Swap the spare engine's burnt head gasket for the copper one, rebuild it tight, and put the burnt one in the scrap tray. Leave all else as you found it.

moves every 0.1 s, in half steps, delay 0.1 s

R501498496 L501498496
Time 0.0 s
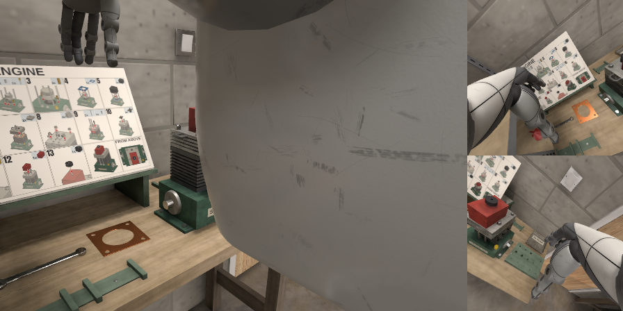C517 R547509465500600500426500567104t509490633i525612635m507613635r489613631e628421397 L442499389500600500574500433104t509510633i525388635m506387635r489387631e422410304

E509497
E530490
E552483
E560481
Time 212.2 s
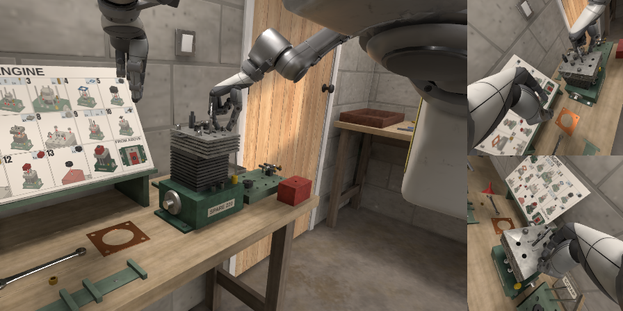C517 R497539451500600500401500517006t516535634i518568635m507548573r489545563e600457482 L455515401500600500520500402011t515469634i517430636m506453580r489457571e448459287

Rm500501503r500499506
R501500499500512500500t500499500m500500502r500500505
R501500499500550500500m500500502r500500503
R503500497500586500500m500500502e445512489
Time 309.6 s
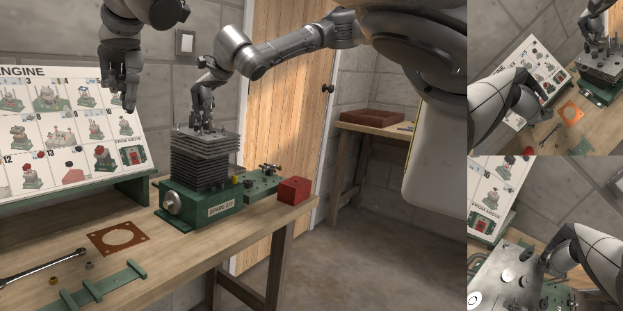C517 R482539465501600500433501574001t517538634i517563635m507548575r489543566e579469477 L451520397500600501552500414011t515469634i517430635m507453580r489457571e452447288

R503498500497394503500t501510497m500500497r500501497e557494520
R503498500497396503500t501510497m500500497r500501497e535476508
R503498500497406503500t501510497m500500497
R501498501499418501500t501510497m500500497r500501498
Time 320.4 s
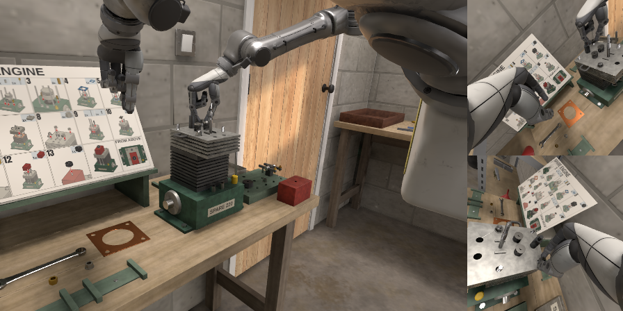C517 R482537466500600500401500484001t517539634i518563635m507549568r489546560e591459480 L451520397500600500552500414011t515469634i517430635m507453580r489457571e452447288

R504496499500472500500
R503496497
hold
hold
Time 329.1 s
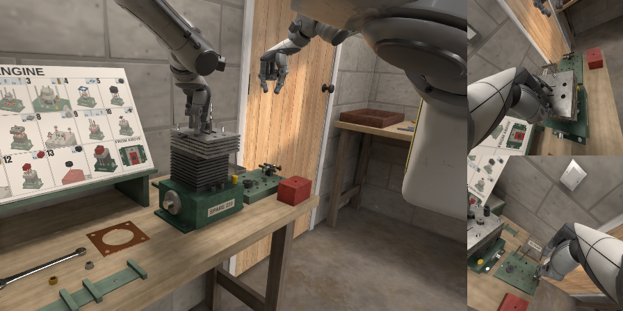C517 R531515480500600500428500569011t515531634i517570635m507547580r489544571e637450480 L483539435500600500485500401006t516466635i517434636m507453580r489457571e451456332

L500500497500504500500t500499499i501508499
L500500497500500500500t501495498i501506498
L502502496499488501500t501490498i501509497m500500498r500500498
L500502494499454501500t501486496i502513495m500500496r500500497
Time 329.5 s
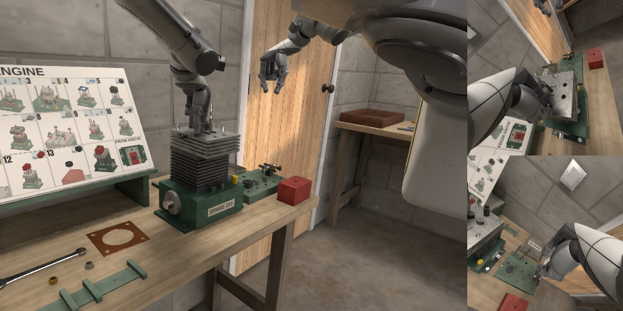C517 R531515480500600500428500569011t515531634i517570635m507547580r489544571e637450480 L483539436500600500486500401003t516465634i517438636m507453580r489457571e451456332

L502502496500418500500t501487496r500500497e495540518
L500502497500398500500t501489497m500500497r500500497
L500500497501394501500t500490497i502514495m500500497r500500497
L500500497500394503500t500490497m500500497r500500497e529506580
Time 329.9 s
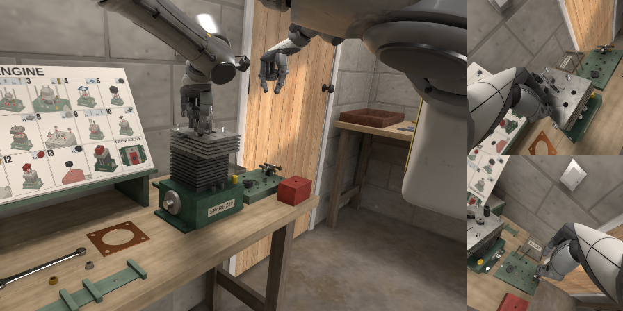C517 R531515480500600500428500569011t515531634i517570635m507547580r489544571e637450480 L483539435501600500543499410000t516462634i517438636m507453576r489457567e450462335

L502500496499394501500t500490497m500500497r500499497
L502500496499394501500t500489497m500500497r500499497e548496595
L503500497499394501500t500489497m500500497r500499497
L503500497497394503500t500489497m500500497
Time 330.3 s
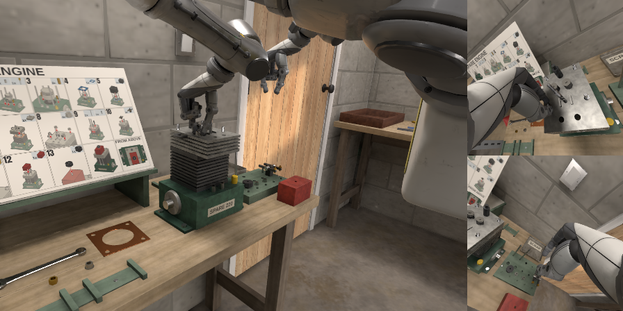C517 R531515480500600500428500569011t515531634i517570635m507547580r489544571e637450480 L482539436501600501594499465001t516462634i517438636m507453572r489456563e457463351

L504500496497402503500t501492498i502510497e556500579
Re497494500 L504500496497440503500t500497499i500503499m500500501r500500501
L503500497499488501500t500501500i500499500
L502500496500542500500e485492478
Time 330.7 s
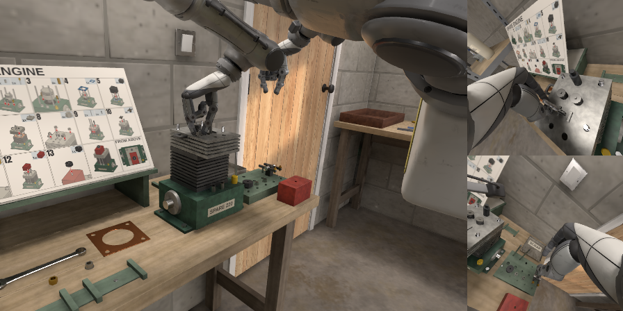C517 R531515480500600500428500569011t515531634i517570635m507547580r489544571e637450480 L482539436500600500598500518001t516462634i517437636m507453571r489455562e466462365

L500500494500584500500t500502500
L502500496500602500500i500500499
L502500496500606500500t500503500i500498499e451502419
L501500499501608499500t499504500i499497499
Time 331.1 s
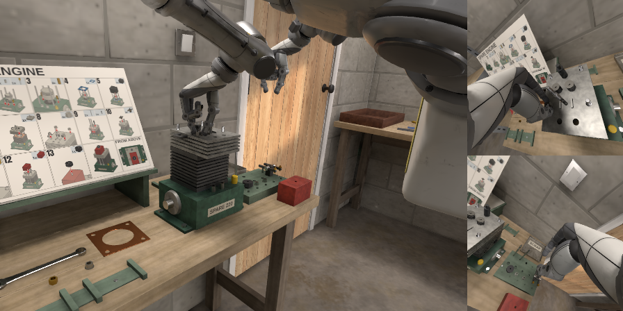C517 R531515479500600500428500569011t515531634i517570635m507547580r489544571e637449480 L483539435500600500592500461005t516465634i517435636m507453572r489455563e460461356

L502500496501608499500e457508411
L500500494501606499500t500501500i500497501
L499500496503606497500e476498431
L500500497502606496500i500498501
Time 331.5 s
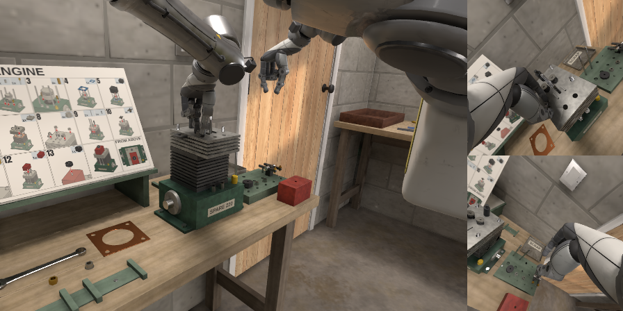C517 R531515480500600500428500569011t515531634i517570635m507547580r489544571e637450480 L483539435499600499539499408009t516468634i516432635m507453572r489455563e452461339

L500502497500600497500t500498500i500501500m499500509r500501509e510448485
L500500500503560497500t501495500i501505500
L500500500503518497500i501506500m500500506e506484503
L500500497501502499500t501496500i501506500
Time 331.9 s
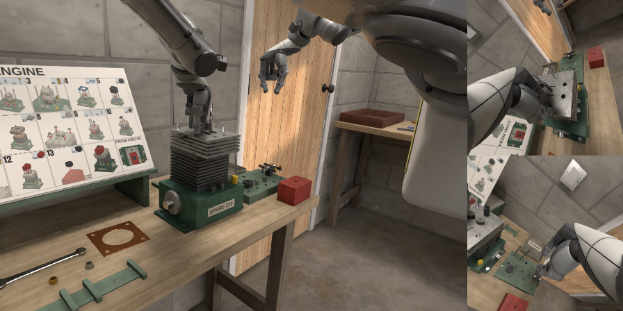C517 R531515480500600500428500569011t515531634i517570635m507547580r489544571e637450480 L483539436500600500485500401005t516465634i517435636m506453580r489456571e452453333

L500500494500504500500t500501500i501507500
L500500497500500500500i501506500
L500502497500488500500t500496499i500505498
L502502496499452499500t501490498i501509496m500500498r500500498
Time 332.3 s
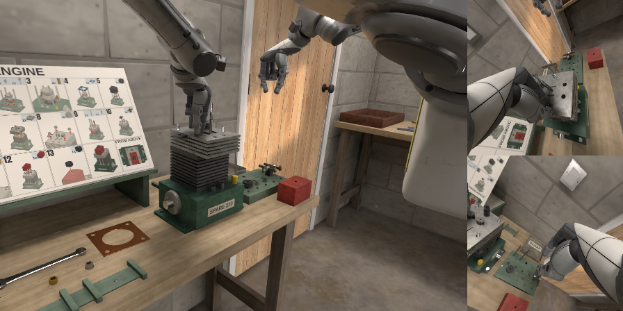C517 R531515480500600500428500569011t515531634i517570635m507547580r489544571e637449480 L483539436500600500485500401003t516466634i518439637m507453580r489456572e452452333

L500502494499416499500t502486496i502512495m500500496r500500497e493544515
L499500496500398500500t501488496r500500497
L500500497501394501500t501489497m500500497r500500497
L500500497500394503500t500490497m500500497r500500497e532506583
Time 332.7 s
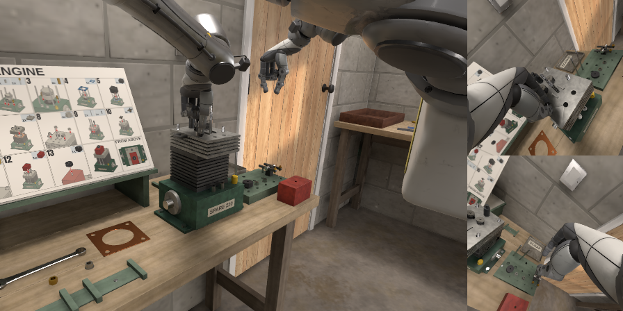C517 R531515480500600500428500569011t515531634i517570635m507547580r489544571e637450480 L483539435501600500543499410001t516462634i518438636m507453576r489456568e451459336

L500500497499394501500t500490497m500500497r500500497
L500500497499394501500t500490497m500500497r500499497e548492592
L502500496497394503500t500490497m500500497r500499497
L502500496497394503500t500489497m500500497r500499497
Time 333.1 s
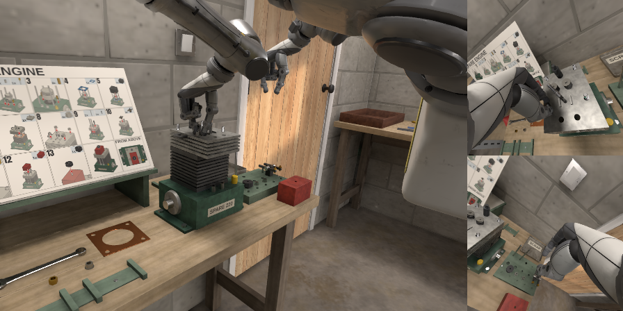C517 R531515480500600500428500569011t515531634i517570635m507547580r489544571e637450480 L482539436502600501594499465001t516463634i518439636m507453572r489456564e458459352

L503500497497402503500t500492498i501509497e552514578
L504500496497440503500t500497499i500503499m500500501r500500501
L503500494499490501500t500501500i500499500m500500502
L502500496500544500500
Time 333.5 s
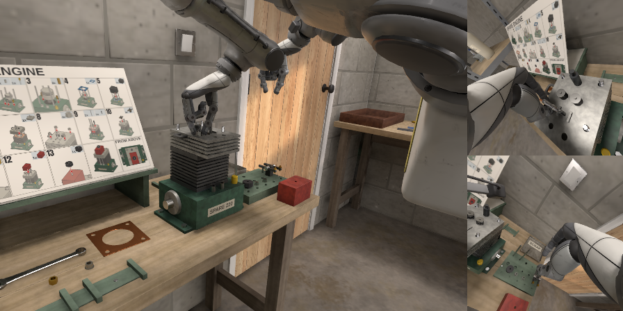C517 R531515480500600500428500569011t515531634i517570635m507547580r489544571e637449480 L482539436500600500598500518002t516463634i518437636m507453571r489455563e467461366

L500500494500582500500t500501500e465494448
L502500496500602500500t500502500i500500499
L503500497500606500500t500503500i500498500e451498419
L501500499501606499500t500504500i500496500
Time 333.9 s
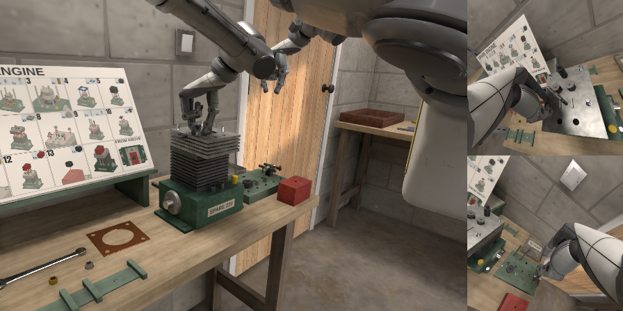C517 R531515479500600500428500569011t515531634i517570635m507547580r489544571e637450480 L482539435500600499592500461005t516465634i518435636m507453572r489455564e461459356

L500500497501606499500t500502500
L502500496501606499500t500499500i500497500e463508417
L500500494501606499500t500499500
L499502496502608496500e490478452
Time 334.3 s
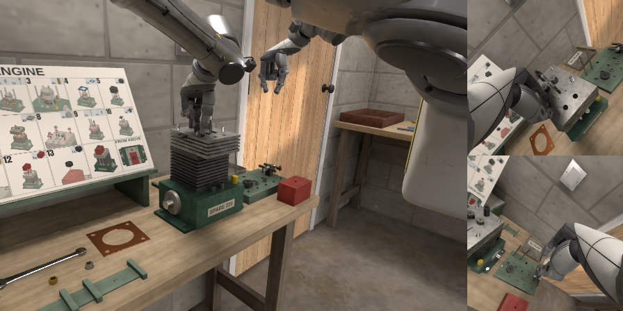C517 R531515480500600500428500569011t515531634i517570635m507547580r489544571e637450480 L483539435499600499539499408008t516467634i518432636m507453572r489455564e452460340

L500502497502600496500t500498500i499502499m500500508r500502508e512444483
L501500499503560497500t501495500i500505500
L500498500503518497500
L499498499501502499500t500498500i500504500
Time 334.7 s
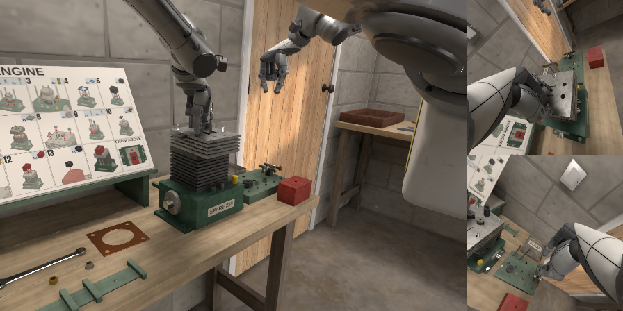C517 R531515480500600500428500569011t515531634i517570635m507547580r489544571e637450480 L483539435500600500485500401004t516465635i517435636m507453580r489457571e453451334

L500500497500502500500t500501500i500506500
L500500497500500500500t500498499i500502499
L500500497500488500500t501493498i501506498m500500499r500499499
L500502494497454500500t501488497i501509496m500500496r500500497
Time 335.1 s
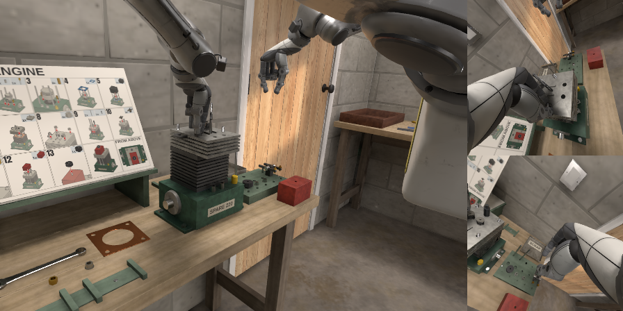C517 R531515480500600500428500569011t515531634i517570635m507547580r489544571e637450480 L483539436500600500485500401004t516465634i517437636m507453580r489457571e453451334

L500500494499418499500t501487496i502511496r500500497e491544514
L500500497501398501500t501489497i502512496m500500497r500500497
L499500499501394501500t500491497m500500497r500500497e518518563
L501500499501394501500t500491497m500500497r500500497
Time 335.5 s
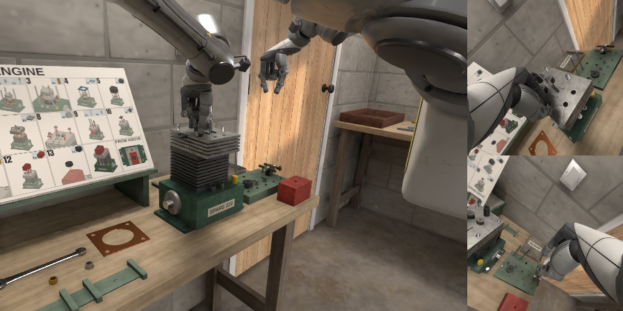C517 R531515480500600500428500569011t515531634i517570635m507547580r489544571e637449480 L483539435501600500543500410001t517462634i517437635m507452576r489457568e451458336

L501500499499394501500t500490497m500500497r500500497e541496590
L502498496497394503500t501490497m500500497r500499497
L502500496497394503500t500490497m500500497r500499497e554498592
L503500497497394503500t500490497m500500497r500499497
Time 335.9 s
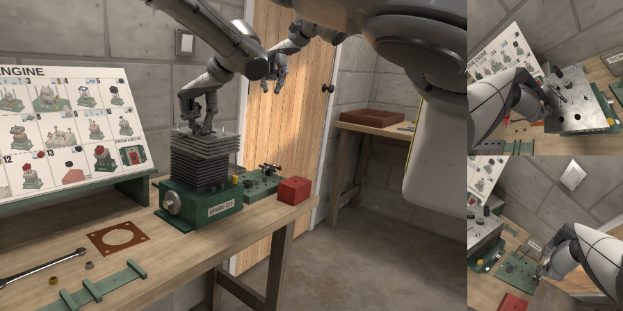C517 R531515480500600500428500569011t515531634i517570635m507547580r489544571e637449480 L482539435501600501594499465001t516462634i517438635m507452572r489456564e458458352

L503498497497400503500t500490497m500500497r500499498
L504498496499436501500t500490497m500499497
L504498496499476501500t500490497r500498499
Lt500490497
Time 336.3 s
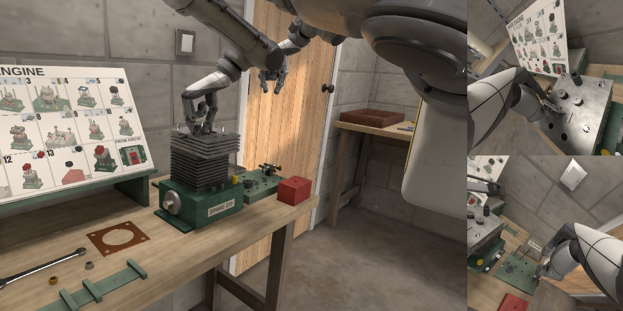C517 R531515480500600500428500569011t515531634i517570635m507547580r489544571e637450480 L482539435500600501598499521001t517462634i517438635m507451568r489455561e467460366

Lt500490497
L503500497t500490497
L500498497500500500500t500491497
Lt500491497
Lt500490497
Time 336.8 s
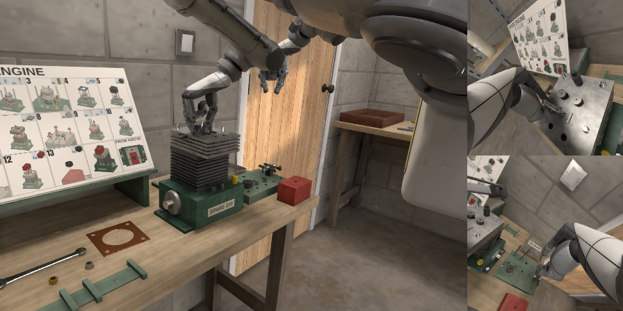C517 R531515480500600500428500569011t515531634i517570635m507547580r489544571e637450480 L482539435500600500598500521001t516462634i517438635m507451568r489453560e468460366

Lt500490497
Lt500492498i502510497
L503498497500504500500t500497499i501504499
L503500497500510500500t500501500i499500500
L503500497500540500500i499500500
L502500496500578500500t500501500i500500499
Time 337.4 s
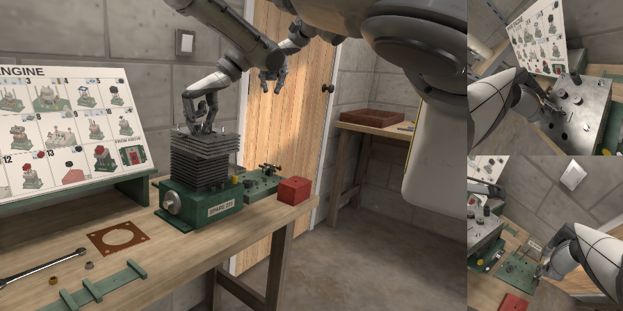C517 R531515480500600500428500569011t515531634i517570635m507547580r489544571e637450480 L482539436500600500599500515003t516463634i517436636m507451568r489453560e467460366

L502500496501600499500t500501500i500500499e452496429
L500500494501604499500t499503500i500499499
L502500496501606499500i500498500
L500500497501606499500e454508411
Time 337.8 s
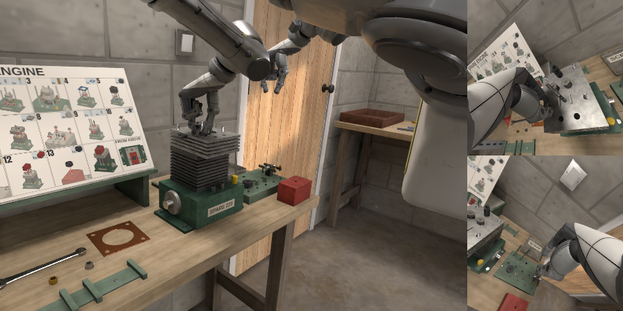C517 R531515480500600500428500569011t515531634i517570635m507547580r489544571e637450480 L483539435500600499585500447006t516465634i517434635m507451568r489453560e459459353

L500498497501606499500t500500499
L499500496501606499500t500499500
L499500496502606496500i500499500e485482443
L500500494502604496500t500501501m500502509r500503508e509446478
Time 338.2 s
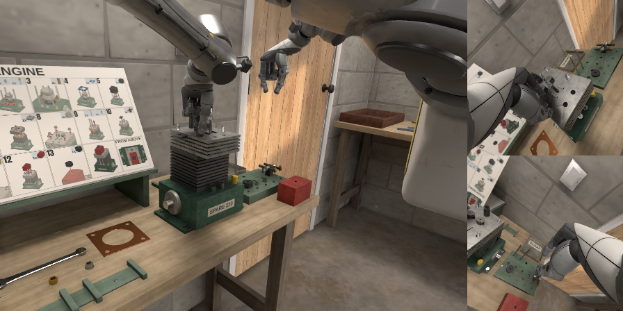C517 R531515480500600500428500569011t515531634i517570635m507547580r489544571e637450480 L483539435499600499524499403007t516466634i517433635m507451568r489453560e451459337

L500500497503568497500t500498500i500504500m499502513r500503511
Lt501496500i500503500r500502509
L499498499501504499500i500504500
L499498496500504500500t500501500i501504500
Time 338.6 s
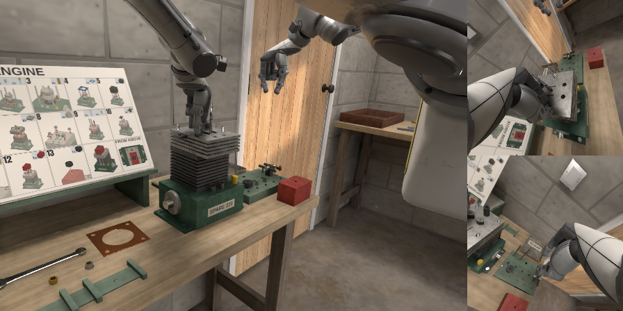C517 R531515480500600500428500569011t515531634i517570635m507547580r489544571e637450480 L483539435500600500485500401004t516464634i517435635m507453580r489457571e453451334

L500498497500502500500i501504500
L501500499500492500500t500497499i500502499
L502502496500460500500t501492498i501506497m500500498r500500498
L502500496500422500500t501490497i501507497m500500496r500500497e488542508
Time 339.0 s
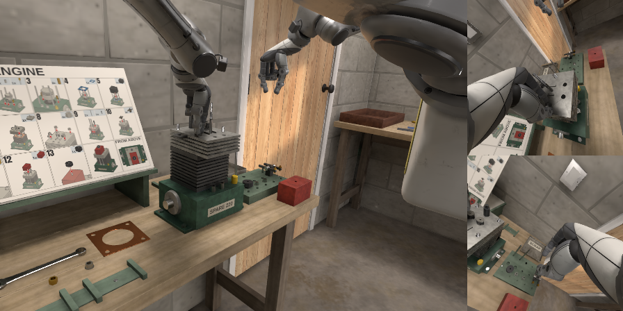C517 R531515480500600500428500569011t515531634i517570635m507547580r489544571e637450480 L483539436500600500489500401003t516464634i517438635m506453580r489457571e453452334

L500498497500400500500t501490497i501508497r500500497
L501498499500394500500t500491498i501510497m500500497r500500497
L501498499501394501500t500490498i501511497m500500497r500500497e528506576
L501498499500394503500t501490498m500500497r500500497
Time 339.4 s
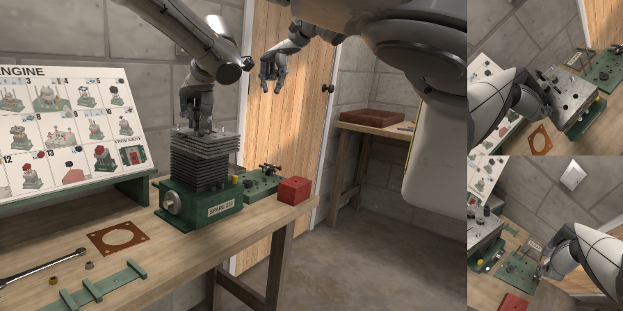C517 R531515480500600500428500569011t515531634i517570635m507547580r489544571e637450480 L483539435502600500557499418001t516462634i517437635m506453576r489456567e452459339

L501498499499394501500t501490497m500500497r500499497e548496595
L503500497499396501500t501490496m500500497r500499497
L502500496497396503500t500490496i502510496m500500497r500499497e556504588
L502500496497398503500t500491498i501509497
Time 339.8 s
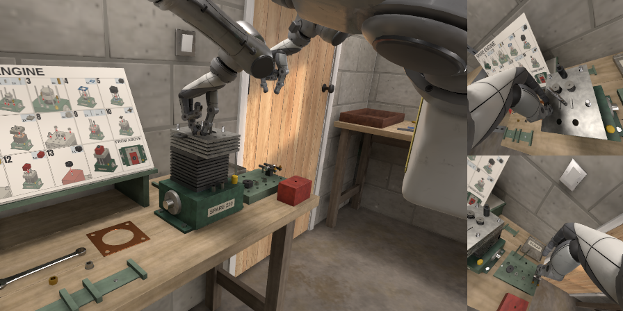C517 R531515480500600500428500569011t515531634i517570635m507547580r489544571e637449480 L482539435501600501598499479001t516462634i517438635m507453572r489455563e461458356

L503498497497432503500t500496499i500503499m501500500r500500501
L503498497497478503500t500500501i500499500m500500502
L502498496499532501500t500501500
L502498496500576500500t500501500i500499500e467492454
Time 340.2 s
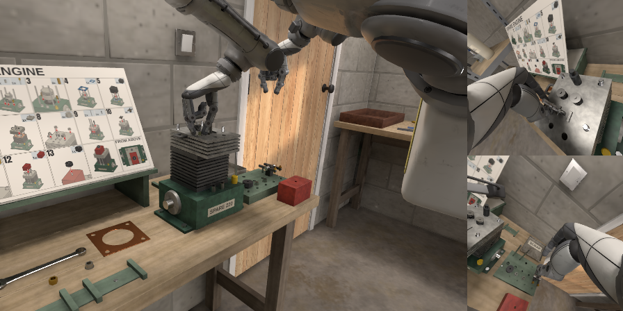C517 R531515480500600500428500569011t515531634i517570635m507547580r489544571e637450480 L483539436500600500599500515003t516463635i517436635m507453573r489455563e467459366

L502500496500600500500t500501500
L502500496501606499500t500503500i500498500e451502422
L500500497501606499500i499498500
L500500497501606499500e454508411
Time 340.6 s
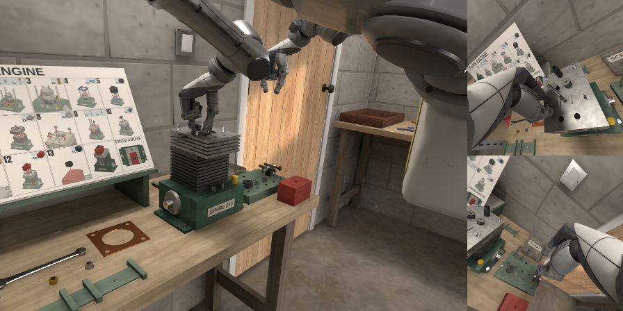C517 R531515480500600500428500569011t515531634i517570635m507547580r489544571e637450480 L483539435500600499585500447006t516465634i517434636m507452573r489455564e459458353

L500500494501606499500i499498500
L502500496500606497500
L499500496502604496500e486484447
L499500496502602496500t500499500m500501506r500501506
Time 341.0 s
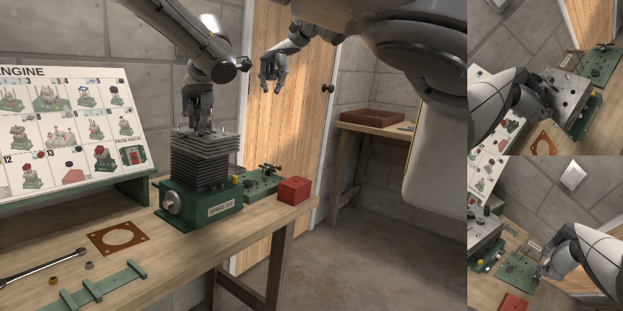C517 R531515480500600500428500569011t515531634i517570635m507547580r489544571e638450480 L483539435499600498525499403007t516466634i517433635m507452573r489455564e452458337

L500500497503570497500t501496500i501503500m500501507r500501508
L500498500504526499500t501495500i501504500m500500505
L500498500501504499500t501495500i501504500
L500498497501504499500t500500499i500504500
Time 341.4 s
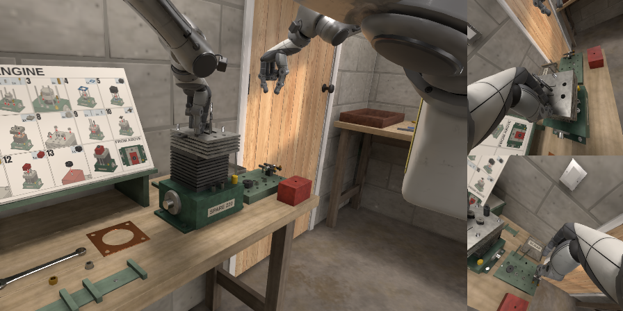C517 R531515480500600500428500569011t515531634i517570635m507547580r489544571e637450480 L483539435500600500485500401003t516464635i517436635m507453580r489456571e453451334

L500498497501502499500t500498499i499501500
L500500497500494500500t501493498i501505498m500500499r500500499
L500502497497464500500t501489498i501507497m500500496r500500497
L500500497499426499500t501493499i501504499e490544510
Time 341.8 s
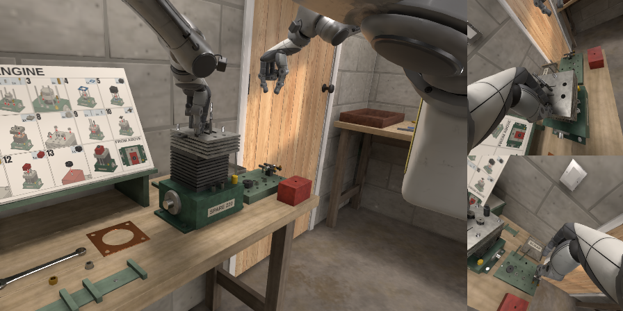C517 R531515480500600500428500569011t515531634i517570635m507547580r489544571e637450480 L483539435500600500488500401002t516464634i517437635m507453579r489456571e452452333

L500498497500402500500t500493498i500505498m500500497r500500497
L501500499501394501500t501493498i501507498m500500497r500500497e513520554
L501500499501394501500t500492498i501509497m500500497r500500497
L501498499500394503500t500491497i501510497m500500497r500500497
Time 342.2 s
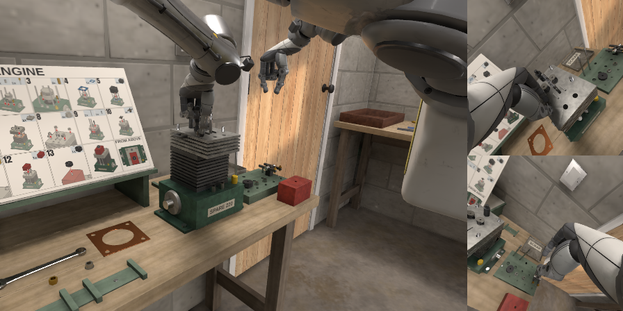C517 R531515480500600500428500569011t515531634i517570635m507547580r489544571e637450480 L483539435501600500555499416002t516462634i517436635m507453575r489456567e452458338

L501498499497394503500t500489497i501510497m500500497r500499497e547494593
L500500497497394503500t501489496i502511496m500500497r500499497
L500498497497394503500t501489497m500500497r500499497e556504591
L502498496497396503500t500490497i501509497
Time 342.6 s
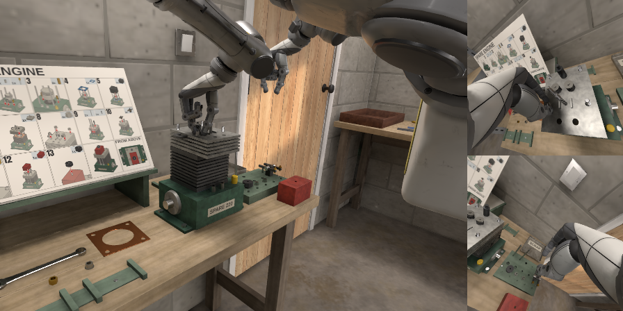C517 R531515480500600500428500569011t515531634i517570635m507547580r489544571e637450480 L482539436501600501598499478001t516462634i518437635m507453571r489455563e460458356

L503498494497428503500t500495499i500504499m500500499r500500501
L503498494499474501500t500501500i499500500m500500502
L502498493499528501500i500499500e495496491
L500498494499574501500t500501500
